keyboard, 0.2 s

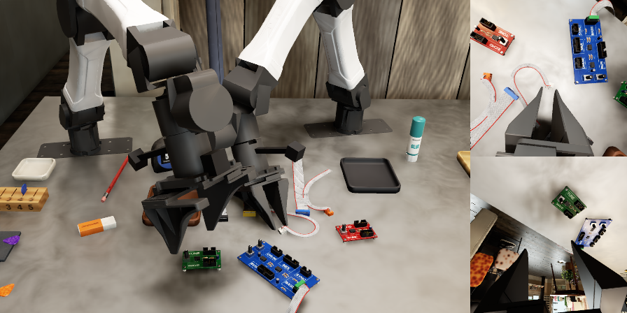R -60 456 544, 27 90 -35, 59 13 79, 75. L 75 536 675, 26 85 -45, -88 2 -47, 21. Camera 550, 0 52 86, 100 0 0

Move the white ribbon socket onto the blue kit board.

R> x1
